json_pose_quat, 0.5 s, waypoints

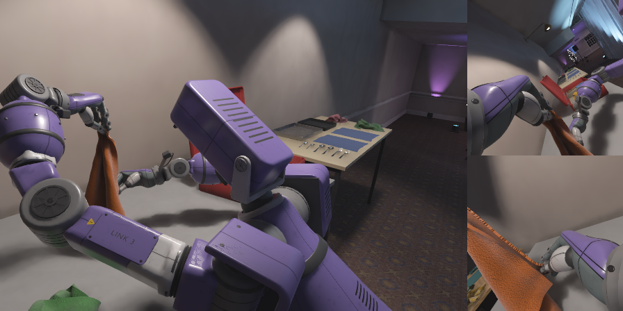R 617 -94 151, 3 94 -34, 100 -4 0, 0, tips 13 44 125, 22 52 126, 3 51 127, -13 47 122. L 594 -46 372, 0 -57 -82, 0 82 -57, 0, tips 16 -38 124, 22 -51 126, 5 -49 125, -13 -47 122. Base. Camera -57 602 604, 37 -88 -31, -91 -41 9
{"right": {"position": [0.617, -0.094, 0.151], "rotation": [0.399, -0.590, -0.569, -0.412], "gripper": 0.000, "thumb": [0.013, 0.044, 0.125], "index": [0.022, 0.052, 0.126], "middle": [0.003, 0.051, 0.127], "ring": [-0.013, 0.047, 0.122]}, "left": {"position": [0.594, -0.046, 0.372], "rotation": [0.000, -0.002, -0.954, 0.301], "gripper": 0.000, "thumb": [0.016, -0.038, 0.124], "index": [0.022, -0.051, 0.126], "middle": [0.005, -0.049, 0.125], "ring": [-0.013, -0.047, 0.122]}, "base": [0.000, 0.000, 0.000]}

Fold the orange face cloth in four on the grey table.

{"right": {"position": [0.612, -0.114, 0.155], "rotation": [0.385, -0.603, -0.568, -0.407], "thumb": [0.023, 0.093, 0.094], "index": [0.019, 0.025, 0.111], "middle": [0.005, 0.034, 0.117]}, "left": {"rotation": [0.003, -0.010, -0.953, 0.301], "thumb": [0.022, -0.083, 0.096], "index": [0.018, -0.023, 0.109], "middle": [0.005, -0.035, 0.117]}}
